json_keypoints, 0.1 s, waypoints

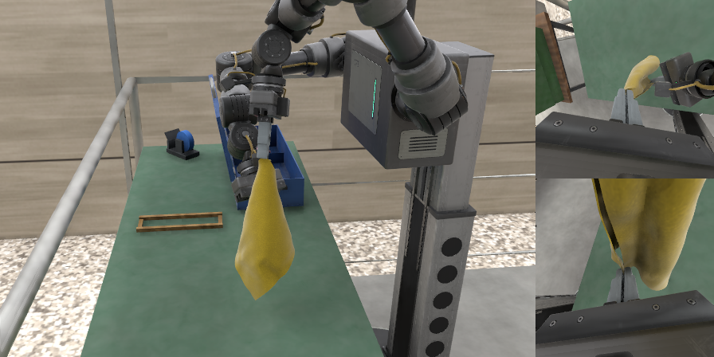R 415 231 191, -20 64 -74, 95 30 0, 2. L 440 265 380, 14 35 -93, -35 -86 -38, 2. Base. Camera 615 1271 786, -16 -90 -41, -98 18 0
{"right": {"points": [439.5, 154.6, 279.9, 404.5, 227.8, 190.7, 425.3, 234.4, 190.7]}, "left": {"points": [422.7, 223.5, 491.5, 436.3, 255.8, 376.3, 443.8, 274.3, 384.4]}, "base": [0.0, 0.0, 0.000]}

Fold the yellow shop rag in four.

{"right": {"points": [438.3, 132.8, 284.3, 404.2, 206.3, 195.2, 423.3, 212.4, 195.1]}, "left": {"points": [419.6, 220.8, 488.7, 434.5, 250.4, 372.9, 441.7, 267.6, 379.9]}, "base": [0.6, 0.0, 0.000]}
